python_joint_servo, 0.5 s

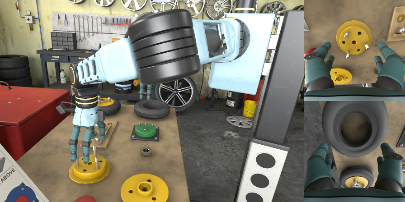R joints 95 31 -110 97 -88 72 130, 471 -103 112, 0 0 -100, -41 91 0, 112, tips 19 -66 131, 19 66 131, -19 66 131, -19 -66 131. L joints 83 88 -102 113 -98 72 -44, 383 403 89, 1 0 -100, 32 -95 1, 101, tips 19 59 131, 19 -59 132, -19 -59 132, -19 59 132. Torso joints 726. Base. Camera -8 779 426, 42 -84 -34, -89 -46 5
right.servo_j([1.652, 0.540, -1.915, 1.687, -1.536, 1.259, 2.277])
right.gripper.move(0.112)
right.move_thumb(0.019, -0.066, 0.131)
right.move_index(0.019, 0.066, 0.131)
right.move_middle(-0.019, 0.066, 0.131)
right.move_ring(-0.019, -0.066, 0.131)
left.servo_j([1.446, 1.532, -1.772, 1.980, -1.713, 1.263, -0.772])
left.gripper.move(0.101)
left.move_thumb(0.019, 0.059, 0.131)
left.move_index(0.019, -0.059, 0.132)
left.move_middle(-0.019, -0.059, 0.132)
left.move_ring(-0.019, 0.059, 0.132)
torso.move(0.726)
base.move(0.000, 0.000, 0.000)

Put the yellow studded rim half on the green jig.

right.gripper.move(0.082)
right.move_thumb(0.019, -0.047, 0.131)
right.move_index(0.019, 0.048, 0.131)
right.move_middle(-0.019, 0.048, 0.131)
right.move_ring(-0.019, -0.048, 0.131)
left.servo_j([1.392, 1.489, -1.802, 1.932, -1.741, 1.183, -0.765])
left.gripper.move(0.102)
left.move_index(0.019, -0.059, 0.131)
left.move_middle(-0.019, -0.059, 0.131)
left.move_ring(-0.019, 0.059, 0.131)
